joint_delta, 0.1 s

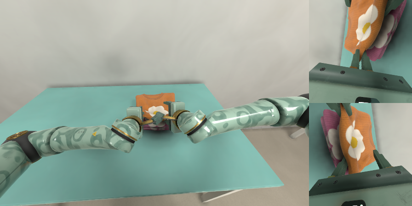R joints 103 39 -103 131 46 -88 36, 556 -81 109, 80 24 -55, 56 0 83, 74. L joints 79 26 -81 128 50 -114 32, 545 35 104, 82 -16 -55, -56 -1 -83, 8. Torso joints 182. Base. Head -3 41. Camera 224 -5 461, 75 -4 -66, -6 -100 0

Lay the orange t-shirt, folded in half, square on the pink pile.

R495501499494491510497490 L500500500500499500500498
